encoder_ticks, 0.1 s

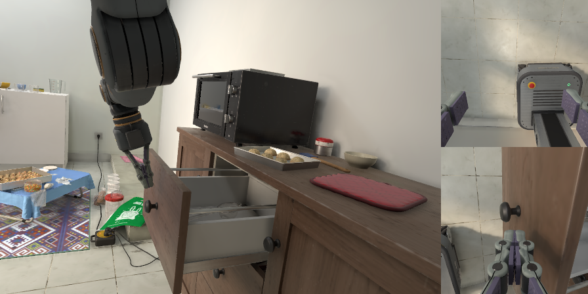R joints 6 16 79 -4 -86 2, 446 -398 720, -2 -34 -94, -5 -94 34, 0. L joints 1 0 106 0 -107 0, 423 217 812, 0 0 -100, 0 -100 0, 106. Torso joints 749. Camera -231 -229 944, 87 -47 -17, -45 -88 12
2115,2225,2949,1998,1074,2068,0,2057,2048,3257,2047,830,2048,106,749

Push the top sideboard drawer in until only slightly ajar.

2115,2234,2948,2007,1075,2067,0,2057,2048,3257,2047,830,2048,106,749
